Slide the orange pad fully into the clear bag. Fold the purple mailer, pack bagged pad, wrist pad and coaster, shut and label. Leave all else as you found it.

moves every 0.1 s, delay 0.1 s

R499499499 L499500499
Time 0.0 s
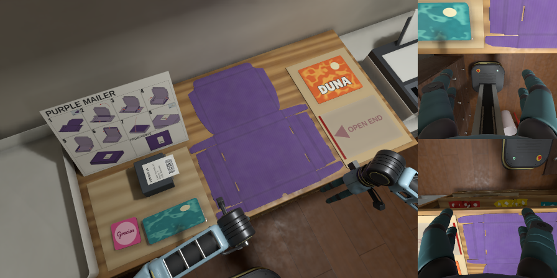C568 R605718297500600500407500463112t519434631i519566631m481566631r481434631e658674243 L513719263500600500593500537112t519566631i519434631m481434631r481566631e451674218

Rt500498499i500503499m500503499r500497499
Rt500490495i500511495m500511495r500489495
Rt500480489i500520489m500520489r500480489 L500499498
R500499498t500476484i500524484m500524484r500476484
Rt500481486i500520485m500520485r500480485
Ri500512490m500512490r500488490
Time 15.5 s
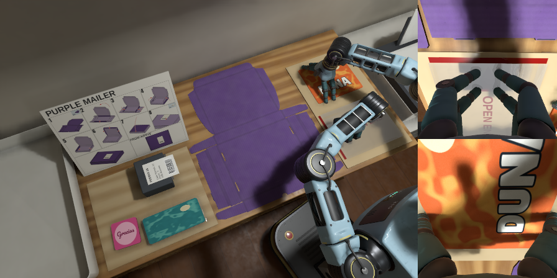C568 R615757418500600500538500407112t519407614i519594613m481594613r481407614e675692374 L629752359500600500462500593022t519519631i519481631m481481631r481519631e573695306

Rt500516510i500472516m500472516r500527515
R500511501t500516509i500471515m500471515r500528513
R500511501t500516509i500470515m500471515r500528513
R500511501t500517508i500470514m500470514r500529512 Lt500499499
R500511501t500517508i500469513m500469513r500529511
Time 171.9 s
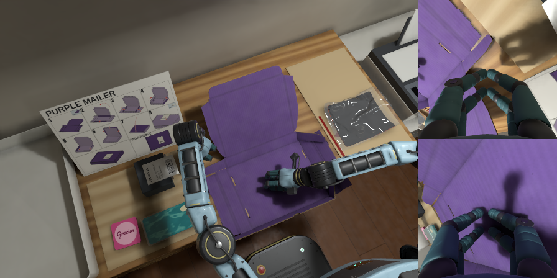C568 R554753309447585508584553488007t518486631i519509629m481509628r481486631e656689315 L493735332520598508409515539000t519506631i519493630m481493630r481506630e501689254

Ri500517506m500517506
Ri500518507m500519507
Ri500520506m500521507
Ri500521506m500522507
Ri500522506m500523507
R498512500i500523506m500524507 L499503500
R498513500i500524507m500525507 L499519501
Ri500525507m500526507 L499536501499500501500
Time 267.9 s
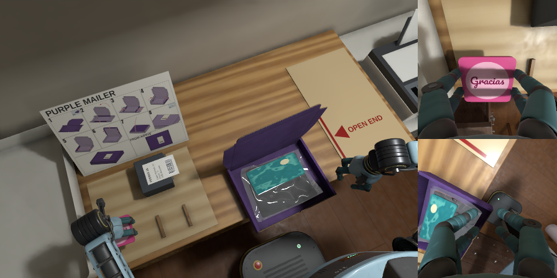C568 R610717305500600500581500441030t519477631i519523631m481523631r481477631e686664298 L425732264500600500595500530084t519550632i519450633m481450632r481550632e472691205

hold
hold
hold
L524499502500498500500
L546499505500495500500
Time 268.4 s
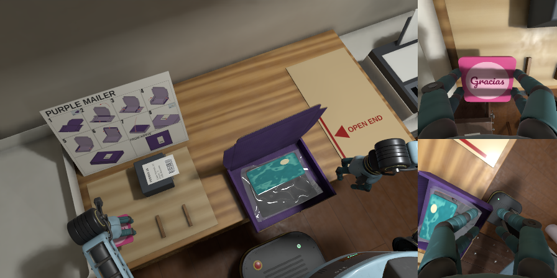C568 R610717305500600500581500442030t519477631i519523631m481523631r481477631e686664298 L425729264500600500595500531084t519550632i519450633m481450632r481550632e472690206

L562498507500493500500
L567498507500492500500
L568499507500492499500
L569499507500493499500
L569499507500493498500
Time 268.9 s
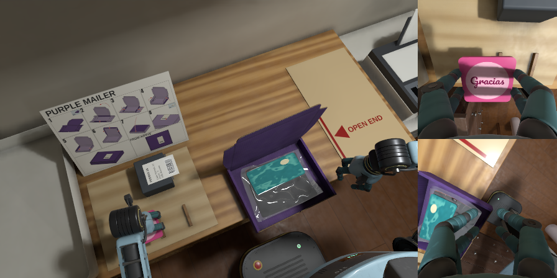C568 R610717305500600500581500441030t519477631i519523631m481523631r481477631e686664298 L450729267499600500592501540084t519550632i519450633m481450632r481550632e472693197

L569499507500493498500
L568499507500492498500
L568499507500492499500e500493507
L568499508500492499500
L568499508500493499500
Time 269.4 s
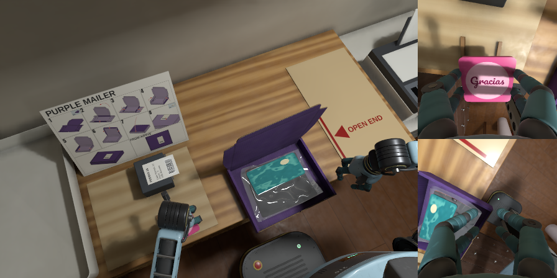C568 R610717305500600500581500441030t519477631i519523631m481523631r481477631e686664298 L478729271499600500587501550084t519550632i519450633m481450632r481550632e472693196

L568500510500495498500
L568501512500497498500
L567502514500500498500
L566503516500502499500e504481543
L566503518500504499500e508479548
